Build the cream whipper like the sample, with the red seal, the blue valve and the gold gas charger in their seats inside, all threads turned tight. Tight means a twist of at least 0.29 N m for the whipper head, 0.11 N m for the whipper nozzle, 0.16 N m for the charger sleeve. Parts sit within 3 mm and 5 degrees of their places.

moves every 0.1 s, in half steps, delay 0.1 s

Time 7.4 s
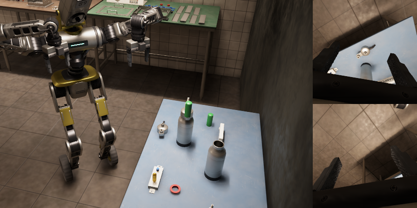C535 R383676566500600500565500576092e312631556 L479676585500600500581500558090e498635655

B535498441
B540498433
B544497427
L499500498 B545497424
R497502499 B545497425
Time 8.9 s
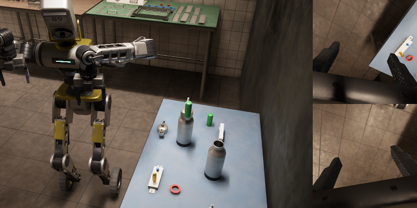C535 R346676530500600500596500529092e280631559 L437676495500600500600500506090e491635541

B512500523
R501502497 L502500499 B517500530
B520501537
R502500499 B523501543
R502500499500498500500 B526501550
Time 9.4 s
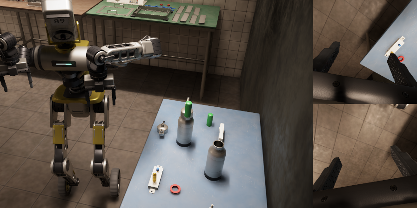C535 R356677516500600500591500541092e287631536 L451676492500600500598500518090e498635545

B529501556
L502502499 B532502562
B535502567
B537503571
L500500500 B539503575
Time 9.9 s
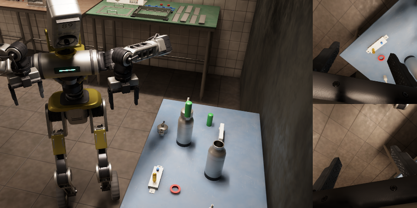C535 R378677493500600500578500562092e307631496 L476677492500600500591500541090e510635555

B540503578
B542503581
B543503583
B543503584
B543504584
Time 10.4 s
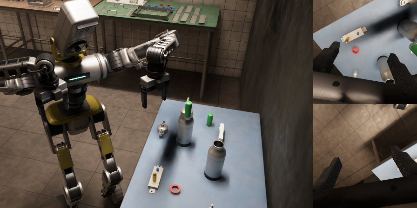C535 R414677472500600500556500583092e344631454 L507676501500600500575500567090e520635571

R501498502 B544504584
B544503584
B542503582
B541503580
B540503577
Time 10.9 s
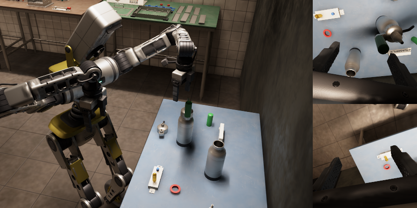C535 R455676463500600500528500596092e395631424 L535676519500600500551500586090e526635590

B538503574
B536502569
B533502564
B530502559
B528502554
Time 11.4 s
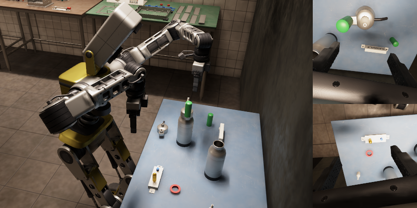C535 R489676465500600500503500600092e441631413 L553676540500600500527500596090e526635606

B525501548
B521500542
L499500498 B517500535
R497500499 B514500527
B511500519
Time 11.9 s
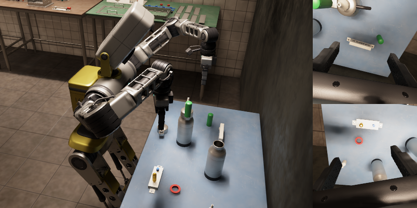C535 R509676470500600500488500599092e468631411 L560677554500600500513500599090e524635615

B507500512
L499498498
hold
hold
hold
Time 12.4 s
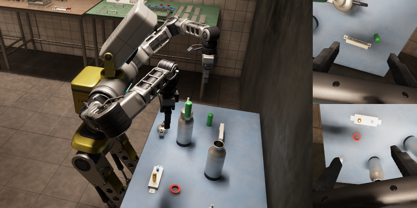C535 R511676471500600500486500599092e472631411 L561676555500600500511500599090e524635616

R500500500
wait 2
R500504500 L500504500
R500518500e500518500 L500518500e500518500
R500532500e500534500 L500532500e500534500
R502536499e500538500 L500536500e500538500
R502526499e500528500 L500526500e500528500
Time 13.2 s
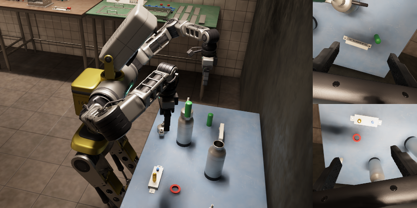C535 R511681471500600500486500599092e472637411 L561681555500600500511500599090e524641616

R500512500 L500512500
hold
hold
L500502500
R500502500
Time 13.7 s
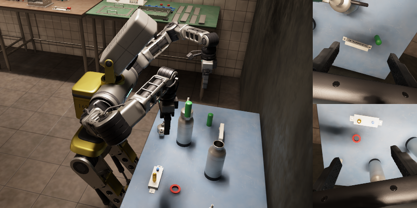C535 R511684471500600500486500599092e472639411 L561684555500600500511500599090e524643616

R500506500500500500497 L497500499500504500500
R503520497 L488500496502524499500
R508540493500498500497 L477500493504548501500
R516568486 L462498488504578501500
R521592482500496500496 L452496485507600502500e501500497
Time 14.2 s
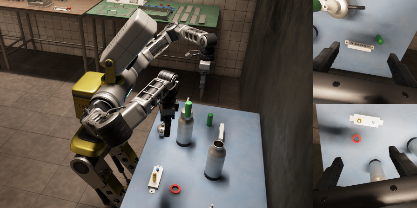C535 R513690470500600500485500599086e474643409 L558684554500600502535498594090e525643616

R523606481500496500500 L448498484508608504500e502498493
R525612481500496500496 L445496483508610506497e505498490
R526614478500496500500 L445498483509610507500e509500489
R526614478500496500497 L447498482509610507500e511500483
R524612479499496498500 L445498483510610509500e511500483
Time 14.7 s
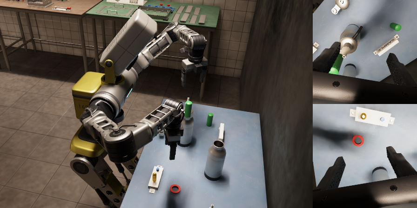C535 R519719465499600500481500598075e479656406 L543683550501600508598497520087e526643613

R524612479499496498497 L445498483508612512500e502486482
R525606481500496500500 L447496482509610514500e502482480
R521596482500496500500 L447496482509610514500e498476477
R516572486 L446498485510610516500e504484473
R510546492 L446500485510610518497e507488472
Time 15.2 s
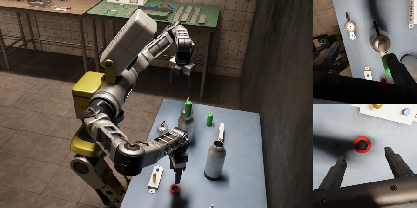C535 R525747459499600500478500598072e485667407 L529682545502599515567510426087e527639607

R505522496 L449506486511608519500e507490472
R501506497500500500497 L452516489509608520500e513500470
L455530492510608522500e522514473
L461548499510608524500e519514476
L468570505510608524500e525528481
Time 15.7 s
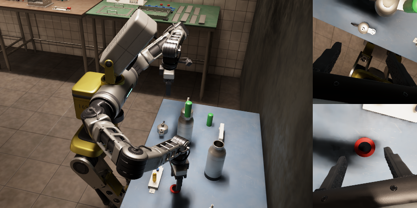C535 R526752459499600500478500597069e485669407 L516687542503597522471522407084e531639600

L475592513508604525500e537554483
R501500502 L486612520508594525500e542578488
L494624525508580523500e535584496
L502628529507568519500
L504628530506562517500
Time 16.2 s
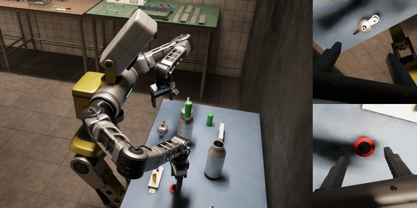C535 R526752459499600500478500597069e485669407 L511715547504596528407513465084e540659598

L505624528506558517500
L505614526505552515497e506570511
L505586520504540511497e501548508
L503556514502528506500
L502528506
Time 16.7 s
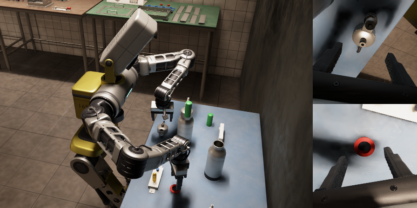C535 R526752459499600500478500597069e485669407 L512744554504595531401500511081e542677600

L501506502500504500500
hold
hold
L502500499
hold
R500506500 L500504500
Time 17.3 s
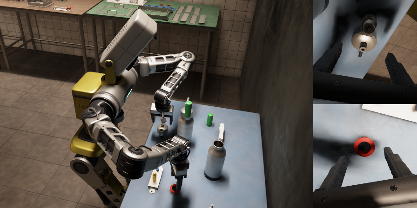C535 R526752459499600500478500597069e485669407 L513746554505595531401500515081e542677600

R499526498 L502520506
R501544497e510514503 L504538511
R501552497 L505558520
R500546500 L503568522
R498526501 L503558520
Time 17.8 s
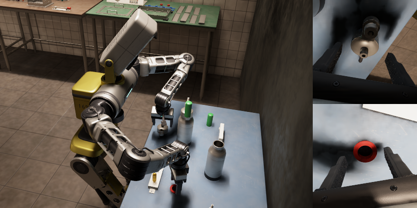C535 R526761458499600500478500597069e488673408 L513755557505595531401500515081e540684603

R500508500499500498460 L502540512
R500500500499500498460 L500520506
R500500500500500500460 L501506502
R499500498500500500490
R499500498500500500490 L500498500500502500460
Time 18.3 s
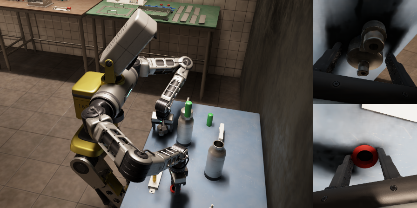C535 R527763458500600500478500597046e488674408 L514763560505595531401500515081e540686604

R500500500500500500490 L500498500500502500460
L500500500500500500460
L500500500500500500460
L500500500500500500490
L500500500500500500490
L500500500500500500490
hold
R500496500
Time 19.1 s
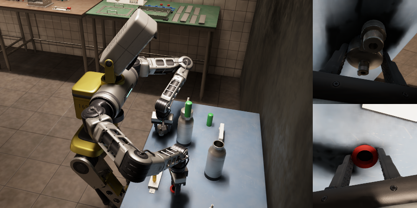C535 R526763458500600500478500597046e488674408 L514763560505595531401500515059e540686604

R500488500
R503474501 L500496500
R510446505 L500484500
R520418510 L502470499
R536400519e510450516 L502462499
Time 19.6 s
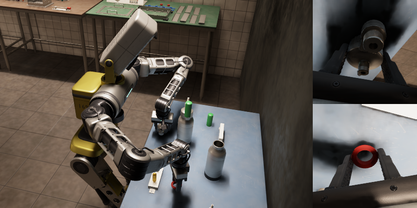C535 R529752459500600500478500597046e487669408 L514759560505595531401500515059e540684605

R549392525e519446525 L499464498
R557390529500500500490e523450530 L500478500
R559394530500500500490e530456538
R567400534500500500490e538460548
R577408539500500500490e543464557
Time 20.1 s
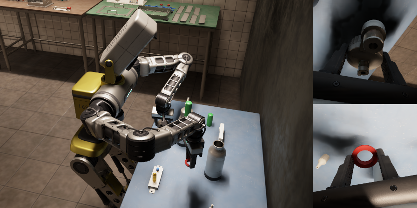C535 R544723467500600500478500597043e494656417 L514755560505595531401500515059e540682606

R585420545e552472571
R593434548e556482582
R597452549e559496592
R594470546e554506596
R574486536 L500498500
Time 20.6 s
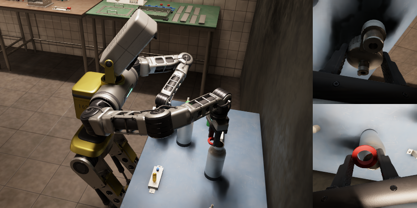C535 R568707480499600500477500597043e509652440 L514755560505595531401500515059e540682606

R550496523
R526500508
hold
hold
R500500500
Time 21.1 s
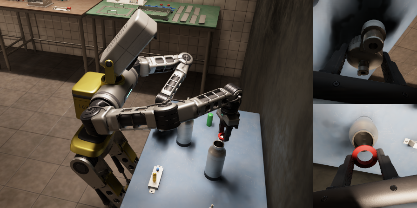C535 R575706483500600500478500597043e512654447 L514755560505595531401500515059e540682606

R500500500
hold
R497504499
R486518496
R477532495
R481532494
R490526497
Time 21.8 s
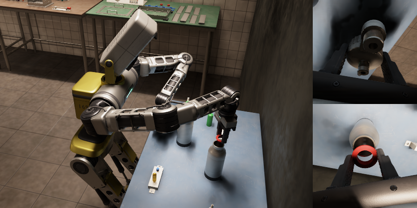C535 R572711482500600499478501597043e511655443 L514755560505595531401500515059e540682606

R496520499
R498514501
hold
hold
hold
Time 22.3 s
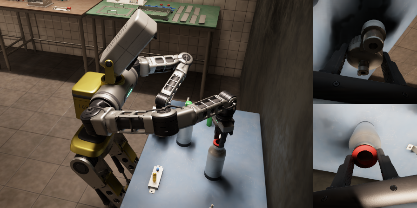C535 R571714482500600500478500597043e511657442 L514755560505595531401500515059e540682606

hold
R502504499
R502508499
R502514499
R500518500
R500518500
R500508500501500502500
R500500500501500502511
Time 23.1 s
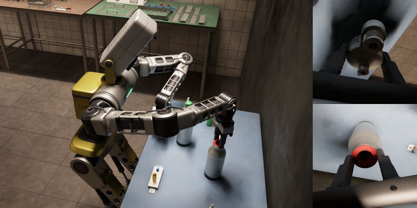C535 R571716482500600500478500597043e511658442 L514755560505595531401500515059e540682606

R500498500
hold
hold
R500496500e499490503
R502490499
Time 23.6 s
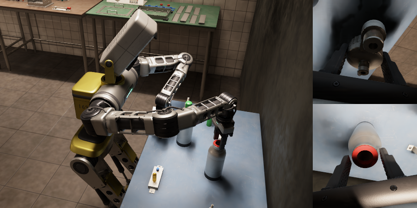C535 R571716482500600500478500597054e511657442 L514755560505595531401500515059e540682606

R502484499
R500488500
hold
hold
R501500502500500500476
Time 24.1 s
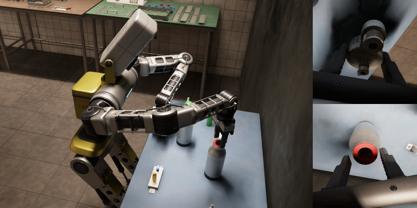C535 R571713482500600500478500597054e511656443 L514755560505595531401500515059e540682606

hold
hold
hold
hold
R500508500
R500514500
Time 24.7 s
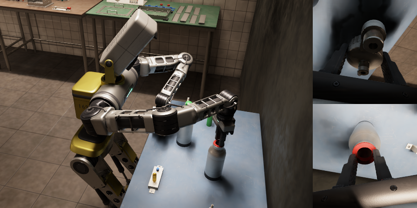C535 R571713482500600500478500597030e511656443 L514755560505595531401500515059e540682606

R499518498
R499518498
R499522498
R499528498
R499530498
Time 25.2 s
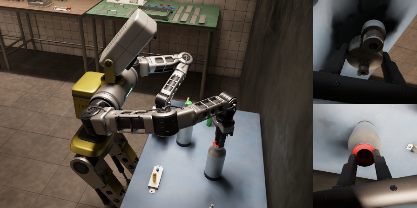C535 R571715482501600500478500597030e511657442 L514755560505595531401500515059e540682606

hold
hold
R499512498 L502478493498496501500
R497496497499500498516 L502456487497490499500
R485494493500502483500 L500436481499486496500
R468496486503504467500e451470424 L497424480498486494500
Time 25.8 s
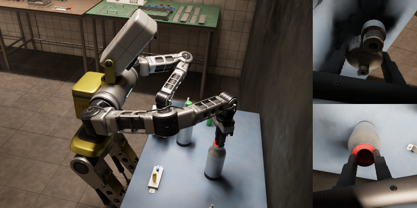C535 R571715482502600500478501598046e509656439 L514749558504595530401501511059e540677605

R461504484507504458527 L497420478496486495500
R464522489507504453500 L499428479498486494500
R469540496506504451500 L500436481499488496500
R470546498508504451500e458498453 L500440483499488496500
R470544498508504451529 L499440484497488497500
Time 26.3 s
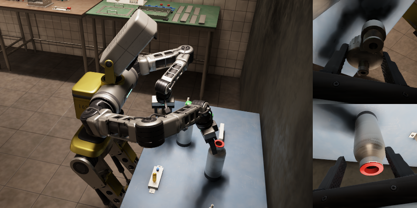C535 R562720479543590504483504598073e495653420 L513729552505596528400506498059e540666602

R473542501509504452500 L500442483497488497500
R480544503509504452500 L502444482497486497500
R485542505509504452500 L502446482499486496500e494462489
R485538505508502451500 L500446483498486494500e492458488
R494534506510502454506 L506434475496478493500e490454489
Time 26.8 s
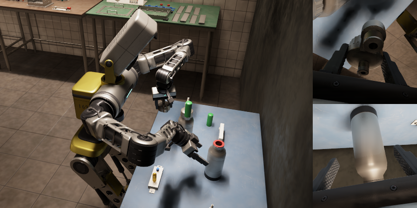C535 R556732479577563508488502599102e493670412 L513714548505596526401509486059e539656599

R509532507508502463500 L517410456490460489500e483442482
R517526507504502475500 L530396441486438484500e479434476
R510514505502500487500 L543400428483420481500e477436470
L553414420480408479500e479444463
L562430417476400481500e482452460
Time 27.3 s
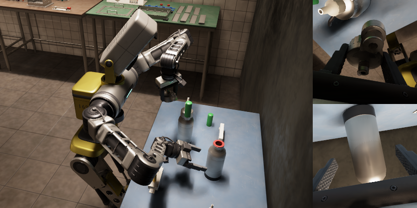C535 R557739481590542510490500599108e494683413 L521690533506598518425517436059e533640592

L569446417475396483500e484460459
L573460418474394486500e487468456
L576468419475394488500e488476453
L576472419474394492500e491482448
L574480421473392495500e492488448
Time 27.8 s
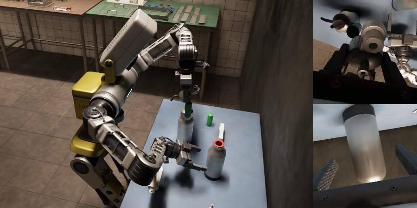C535 R557739481590542509490500599108e494683413 L539677511509600503513502401059e530632579

L573490424472392497500e494494447
L570504427471394502500e498502450
L568518432470394506500e503510453
L568538439471394508500e509520459
L565560444470394512500e515528465
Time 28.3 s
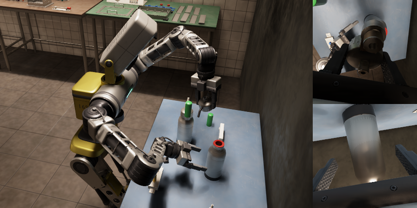C535 R557739481590542509490500599108e494683413 L558677492512598487590484459059e530633566

L558582453469398515500e521534474
L548600462472408516500e523540486
R500500500 L538598474477424514500e521538493
L525578487485448512500e516530497
L513550495490472508500e511518501
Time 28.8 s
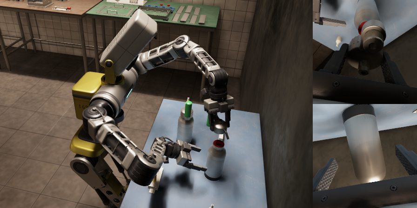C535 R557739481590542510489500599108e493683413 L571699481515596475591497542059e535642561

L504524499495488504500
hold
hold
hold
R518508502
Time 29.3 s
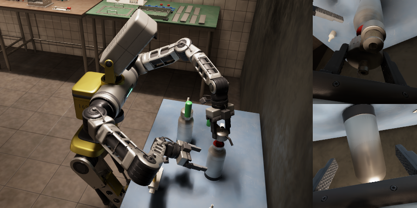C535 R557739481590542510490500599108e493683413 L572704481515595473587501549059e535643561

R537518502
R553526505e522508520
R560528507e526510527
R555524506e523508524
R542520505
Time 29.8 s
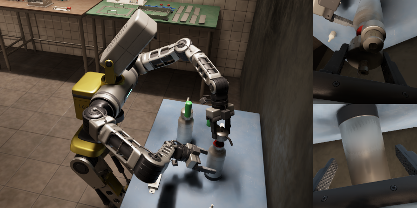C535 R570745482590542510490500599108e499685418 L572704481515595473587501549059e535643561

R522512503
hold
R500500500
R500500500500500500460
R500500500500500500460
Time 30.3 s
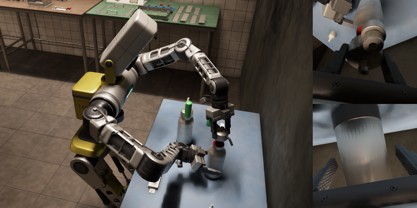C535 R573746482590542510490500599100e500686420 L572704481515595473587501549059e535643561

R500500500500500500460
R500500500500500500460
R500500500500500500490
R500500500500500500490
R500500500500500500490
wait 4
L499522503
L499544503
L499544503
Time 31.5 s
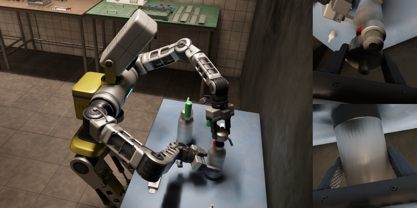C535 R574746482590542510490500599077e500686420 L572707481515595473587501549059e536645562

L501528502
L501514502
hold
hold
hold
